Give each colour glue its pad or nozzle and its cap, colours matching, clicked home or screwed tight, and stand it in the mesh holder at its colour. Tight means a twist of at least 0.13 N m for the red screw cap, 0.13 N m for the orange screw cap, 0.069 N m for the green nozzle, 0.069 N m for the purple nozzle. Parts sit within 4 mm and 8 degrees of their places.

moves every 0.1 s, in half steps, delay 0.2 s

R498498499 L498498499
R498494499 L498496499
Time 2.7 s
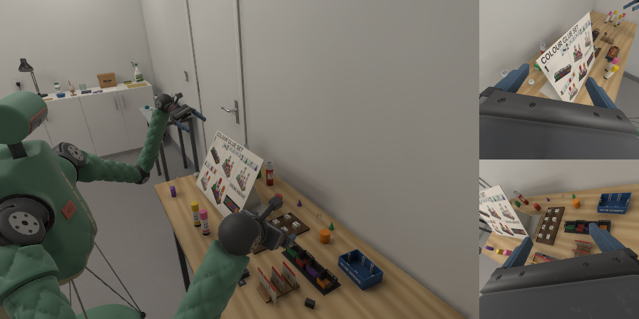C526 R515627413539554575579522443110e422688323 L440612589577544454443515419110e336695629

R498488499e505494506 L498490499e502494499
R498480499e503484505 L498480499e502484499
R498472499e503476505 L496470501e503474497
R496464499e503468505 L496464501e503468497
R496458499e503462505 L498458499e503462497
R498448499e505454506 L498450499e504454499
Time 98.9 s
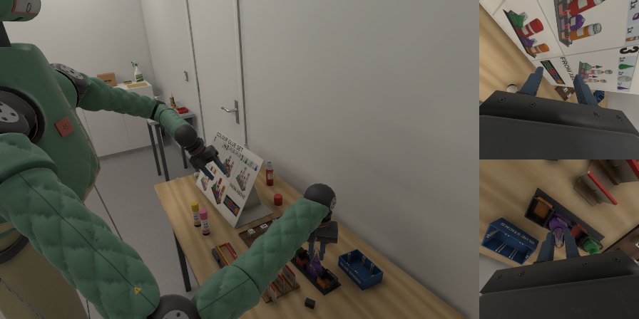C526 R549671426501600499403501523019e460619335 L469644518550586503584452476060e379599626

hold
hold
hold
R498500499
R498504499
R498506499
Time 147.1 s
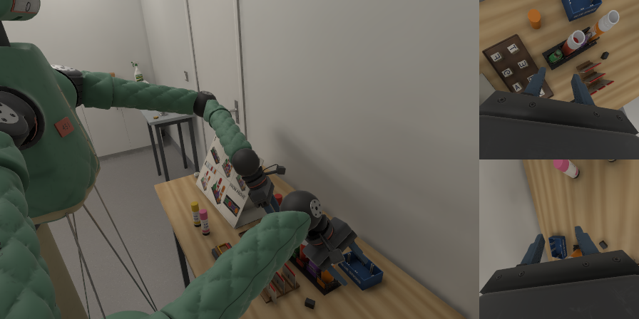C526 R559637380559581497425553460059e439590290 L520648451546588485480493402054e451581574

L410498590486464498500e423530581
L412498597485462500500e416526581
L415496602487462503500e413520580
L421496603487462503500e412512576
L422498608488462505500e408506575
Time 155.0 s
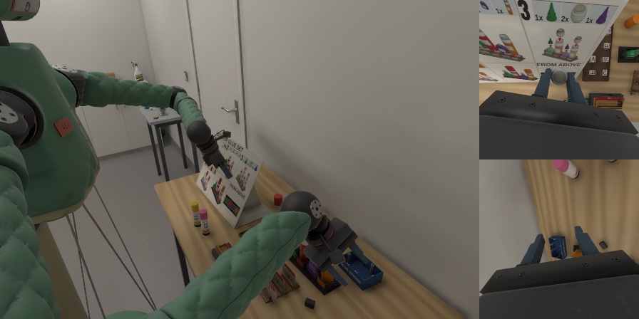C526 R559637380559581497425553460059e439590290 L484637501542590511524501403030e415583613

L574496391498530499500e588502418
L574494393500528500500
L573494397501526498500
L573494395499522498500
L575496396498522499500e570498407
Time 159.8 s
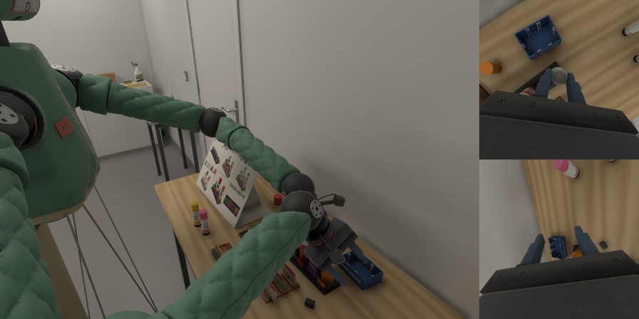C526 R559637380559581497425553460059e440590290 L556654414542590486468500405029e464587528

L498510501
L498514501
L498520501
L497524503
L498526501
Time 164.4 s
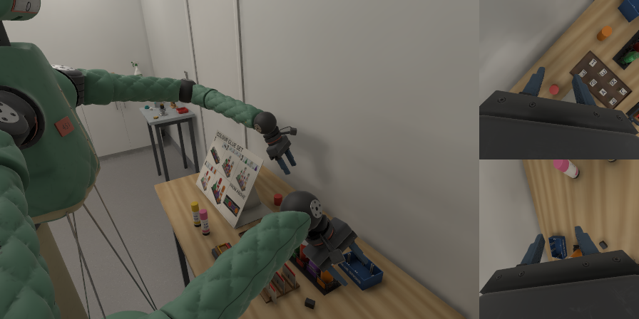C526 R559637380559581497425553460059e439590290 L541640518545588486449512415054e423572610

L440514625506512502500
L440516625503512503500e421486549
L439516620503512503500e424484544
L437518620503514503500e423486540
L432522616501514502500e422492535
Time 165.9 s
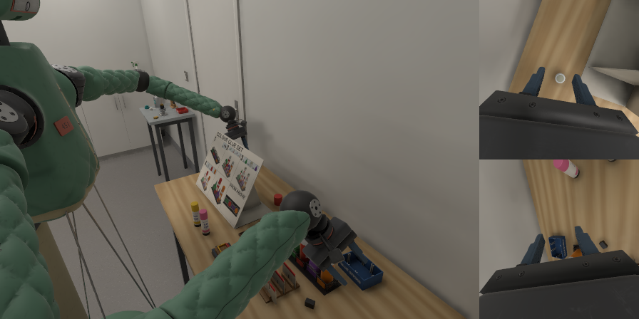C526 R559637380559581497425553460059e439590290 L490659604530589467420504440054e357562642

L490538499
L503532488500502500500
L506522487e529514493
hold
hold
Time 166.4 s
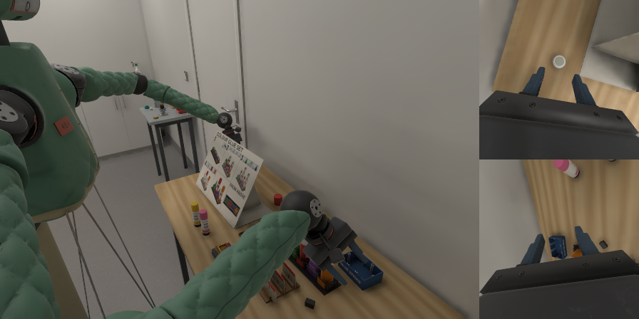C526 R559637380559581497425553460059e439590290 L484671609526588460416500445054e356566641

hold
hold
hold
hold
L502498494
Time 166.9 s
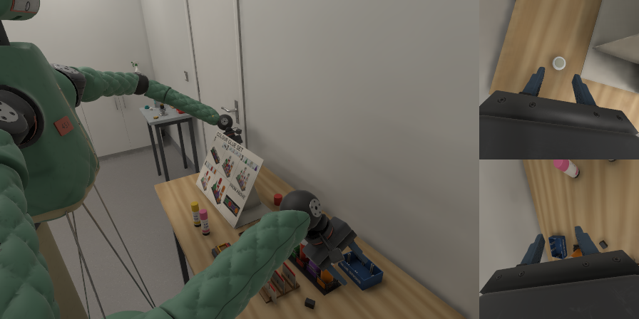C526 R559636380559581497425553460059e439590290 L484672609526588460416500445054e357566641

hold
hold
hold
L502502494
L505512489
L509528480
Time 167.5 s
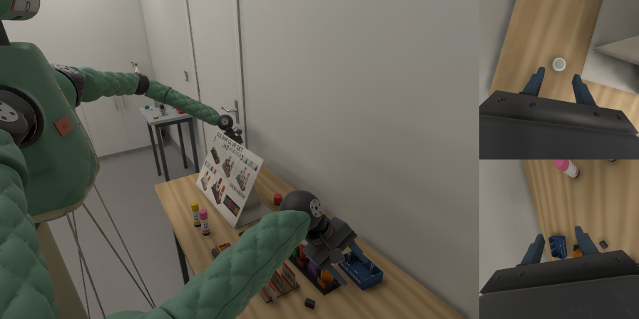C526 R559636380559581497425553460059e439590290 L485672608526588460416500445054e357566641

L512536476
L512536476
L508530484
L506520487
L503512490
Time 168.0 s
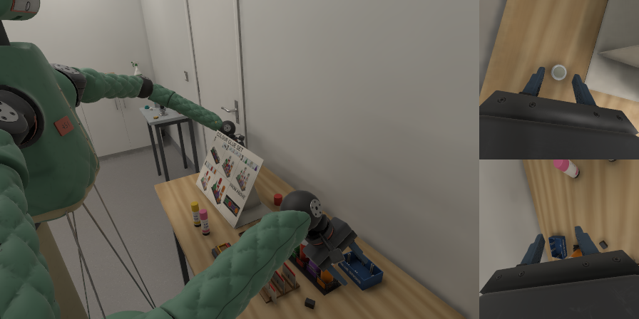C526 R559637380559581497425553460059e439590290 L488681603526588460416500445054e363571639

hold
hold
L500496500498500499474
hold
hold
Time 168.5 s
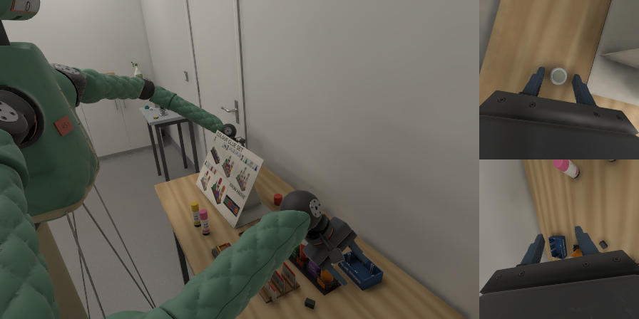C526 R559637380559581497425553460059e439590290 L489683602526588459416500445054e364573639

hold
hold
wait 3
L499484498
L499468498
L499446498
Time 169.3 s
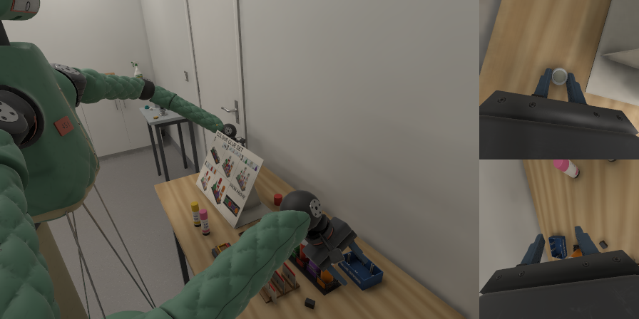C526 R559637380559581497425553460059e439590290 L489683602526587459416499445030e364572639

L502430492
L519422474500502500500e520478501
L539426448500506500500
L557428424500508500500
L565434410500508500500
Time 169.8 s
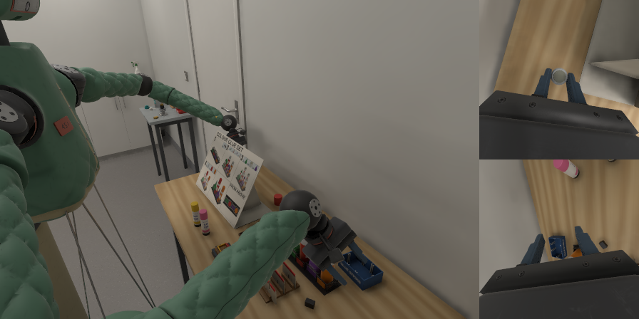C526 R559636380559581497425553460059e439590290 L491669599526587459416500446030e362568640

L566436398500508500500
L560438390500506500500
L550442387500506500500e584502472
L547442386500506500500e584498471
L543444383500506500500e587496467
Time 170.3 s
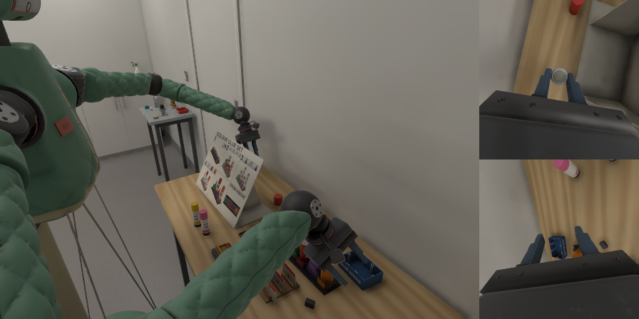C526 R559637380559581497425553460059e439590290 L508653575523587457413499451030e377567637

L543444383501506498500
L541444383501508498500
L537448382500506500500
L538448380500506500500
L535450375500506500500e595494445
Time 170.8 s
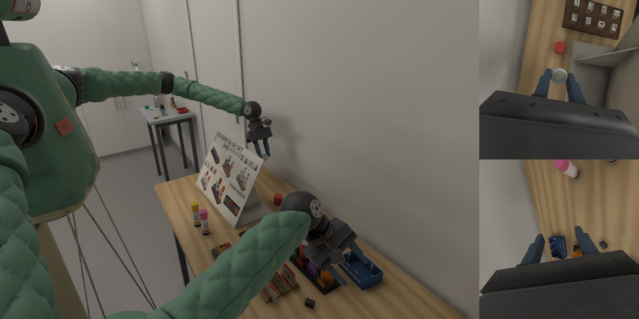C526 R559637380559581497425553460059e439590290 L519639545521588456410500457030e396565630

L535456375500506500500e594494440
L533462376498506499500e594500434
L531470376498506499500e591502431
L527476375500506500500
L524484372
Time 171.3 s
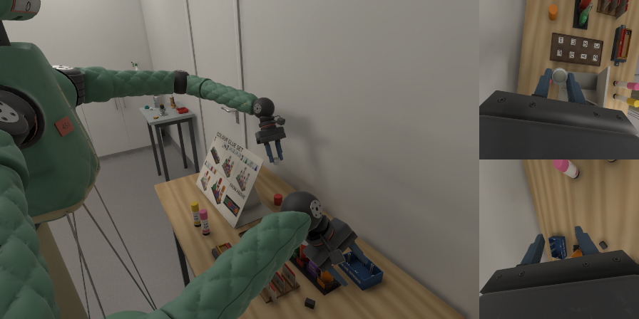C526 R559637380559581497425553460059e439590290 L529629513518587455408500462030e418563617

L523492367501504498500
L518504368499504498500
L515516372498506499500e577522404
L511524371e574518402
L512526377501504498500e568522398
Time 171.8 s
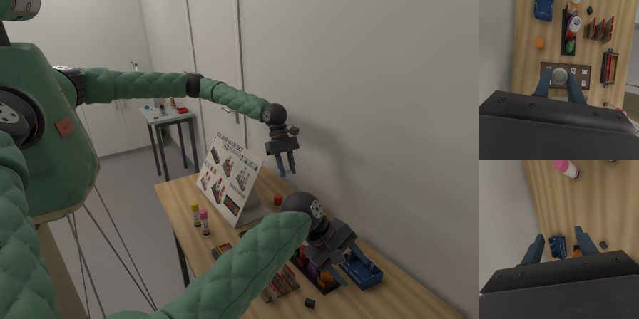C526 R559637380559581497425553460059e439590290 L536628475516587454406499466030e442565594

L511530381501504498500
L509532395
L508534422
L506532448
L504530470
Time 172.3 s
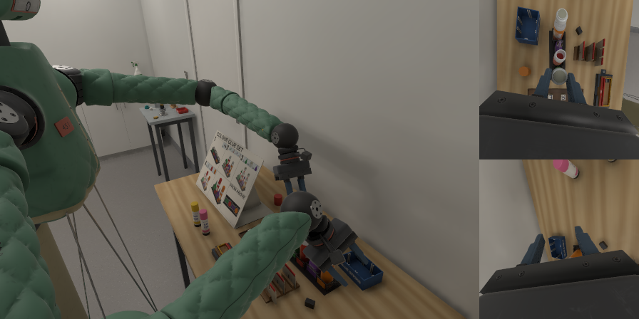C526 R559637380559581497425553460059e439590290 L539637446515588454405500469030e455570572

L503524482
L500514492500502500500
hold
hold
hold
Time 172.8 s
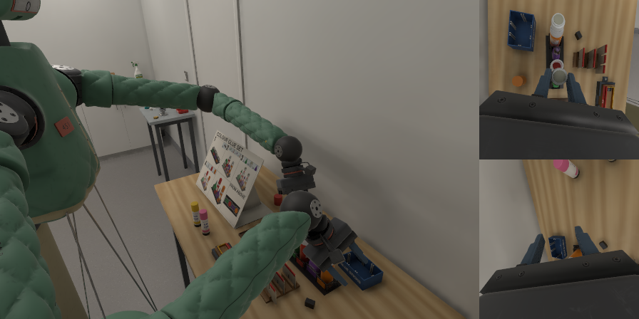C526 R559637380559581497425553460059e439590290 L540643441514588454405500469030e457573567

hold
hold
L497496505
L496496507
hold
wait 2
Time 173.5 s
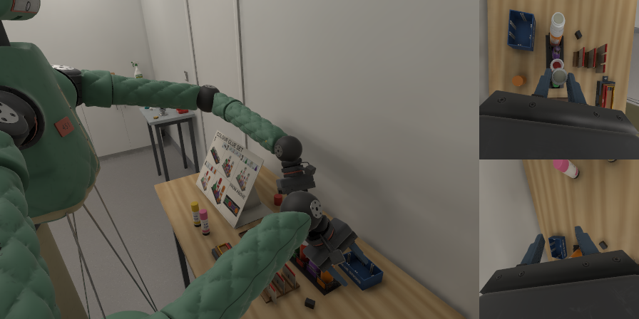C526 R559637380559581497425553460059e439590290 L540643442514588454405500469030e456573568

L499500496500500500490
L501504488500500500490
L506512477498500499490
L512518472
L509526473
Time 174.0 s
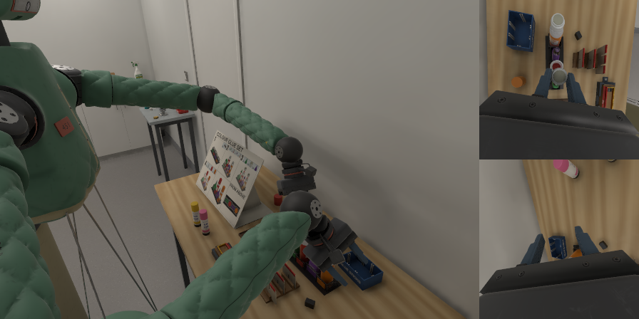C526 R559637380559581497425553460059e439590290 L541644440514587454405499469030e457574565

L505526483
L500524494
L498522499
L498516501
L498510501
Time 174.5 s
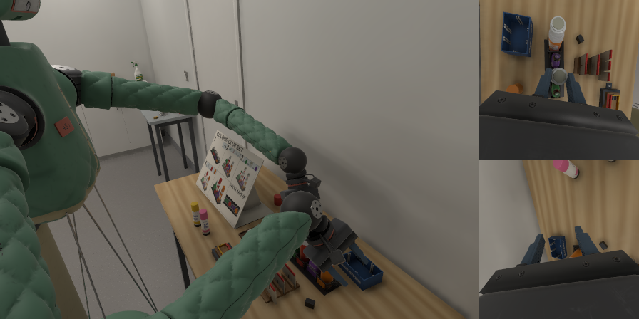C526 R559637380559581497425553460059e439590290 L543651436514587453405499469029e458578560

hold
L498500501
hold
hold
hold
L498500501
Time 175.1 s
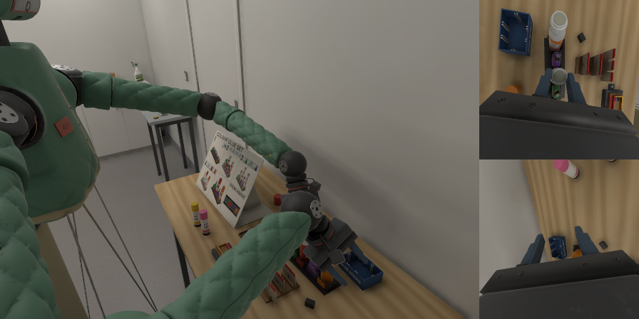C526 R559637380559581497425553460059e439590290 L543653435514587453405499469029e458580560

L498504501
L496508501
L496510501
L498514501
L498518501
L498522501
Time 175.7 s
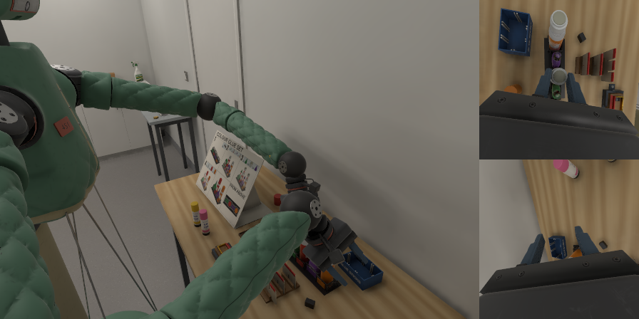C526 R559637380559581497425553460059e439590290 L543654435515587453405500469029e458580560

L498526501
L496530501
L496534501
L498498501502500501500
hold
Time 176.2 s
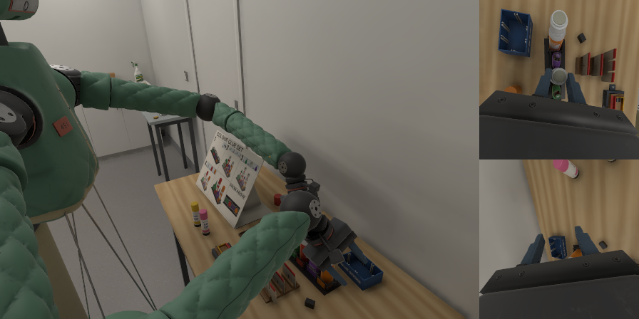C526 R559637380559581497425553460059e440590290 L543654435515586452405500470030e458581559

hold
hold
hold
hold
hold
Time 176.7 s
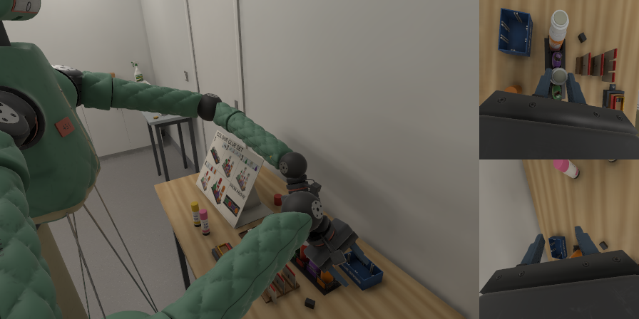C526 R560637380559581497425553460059e439590290 L543654435515587453405500470029e458580559

hold
L495496503
L493496502502500501513
L493496502
hold
hold
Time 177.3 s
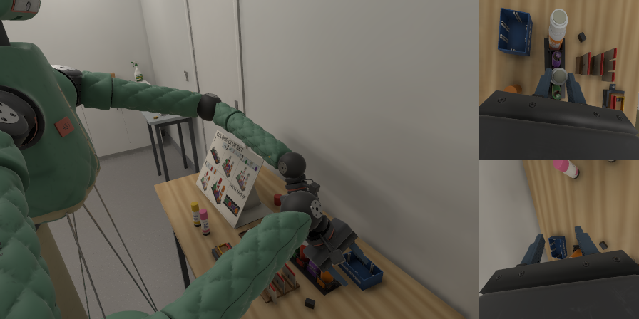C526 R559637380559581497425553460059e439590290 L543654436515587453405500470030e458580560

L496494501
L498484501
L498472501
L500464506501500498500
L500464515503500495500
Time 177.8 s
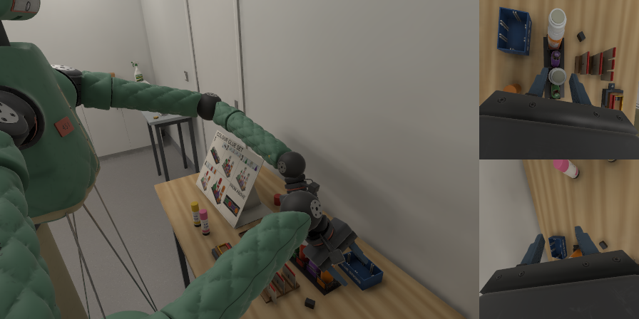C526 R559637380559581497425553460059e439590290 L542653436515587454405500470042e458580560

L510474534509500488500
L517486554516500479500
L527496577522500471500
L530498589525500467500
L534498600530500465500
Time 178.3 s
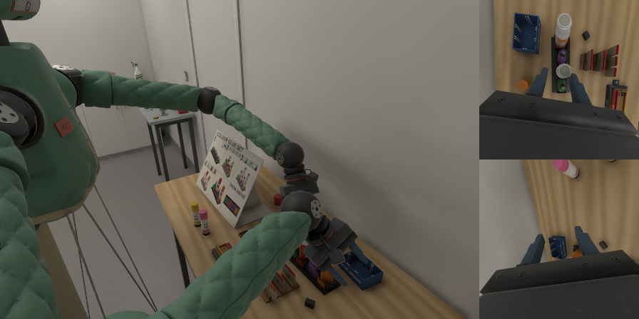C526 R559637380559581497425553460059e439590290 L545647442522589459405510470042e458573565

L530500605532504465518
L525500616535508470500e489468532
L517500622536512474500e486466536
L510500633536518483500e480464544
L496502633533524492500e475464549
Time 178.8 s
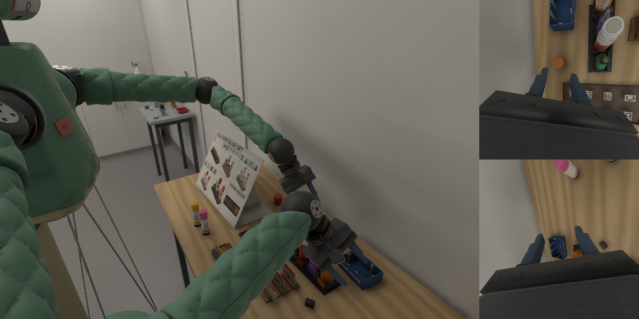C526 R559637380559581497425553460059e439590290 L553648467547586481412543480051e454565576

L478506629530526506500
R498496501 L462514620526526519500
L447522606521522530500
L438528593515518537500
L432530579510514542500
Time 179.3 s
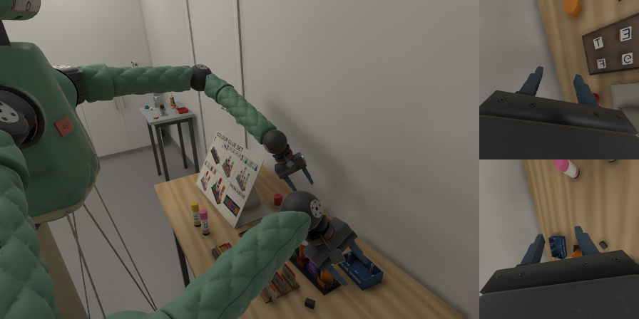C526 R559637380559581497425553460059e439589290 L551650499547588495412547511060e446554590

L429532572507512543500
L431534565505512543500
L440536555505510536500e503516495
L457536538503508528500
L475536522502504517500
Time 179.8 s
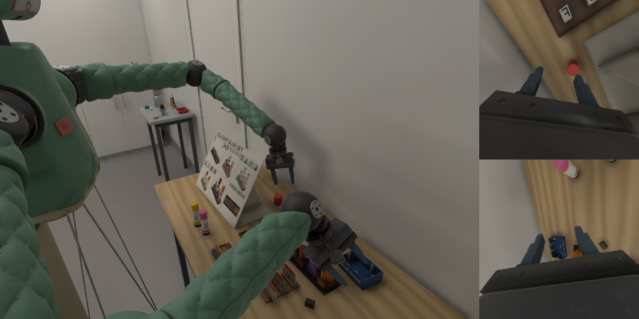C526 R559637380559581497425553460059e439590290 L535658520514599499405513527060e440551598

L487536511
L493530504
L498516501
hold
hold
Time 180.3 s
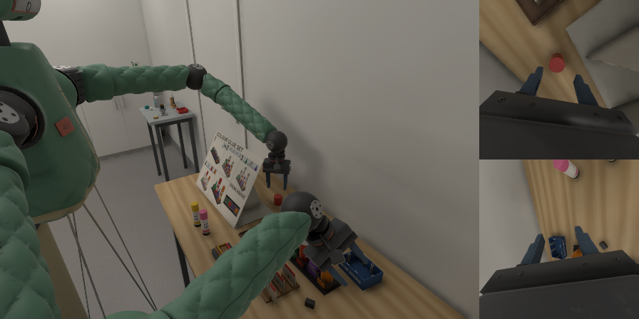C526 R559637380559581497425553460059e439590290 L529668526500600501405499530060e440555598

hold
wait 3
L498498499
hold
hold
hold
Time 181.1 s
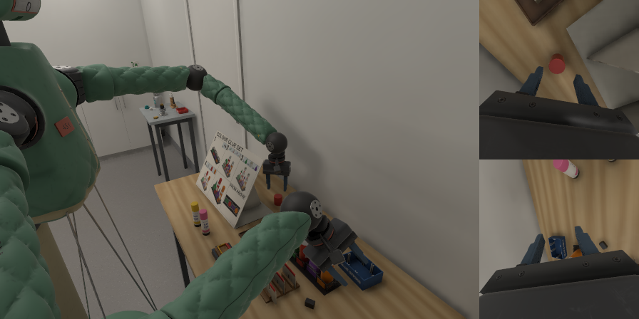C526 R559637380559581497425553460059e439590290 L529669525500600501405500530060e441556597

L500508500
L502520499498502499500
L502536499
L502544501
L500544500
L498540499
